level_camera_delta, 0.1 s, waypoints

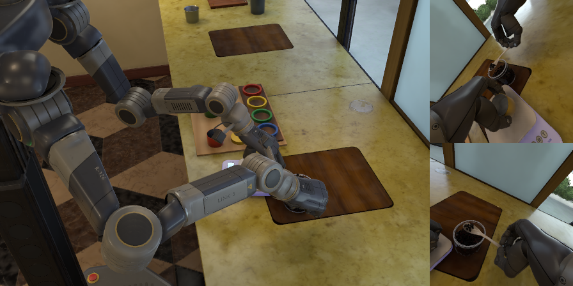R 181 810 734, 3 97 26, 99 -5 9, 0, tips 18 35 106, 19 54 108, 5 34 95, -10 42 59, -22 40 53. L 89 833 881, 0 100 -1, -93 0 36, 47, tips 14 -14 124, 24 -75 125, 7 -76 125, -10 -43 56, -22 -42 51. Base. Camera 887, -3 63 77, 100 5 0

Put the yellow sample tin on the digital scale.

R500500500498500500501t500504498i501497498m500500500r500500500l500500500 L500500499500500501506t500504500i500496500m500497500r500500500l501502501 B499500500
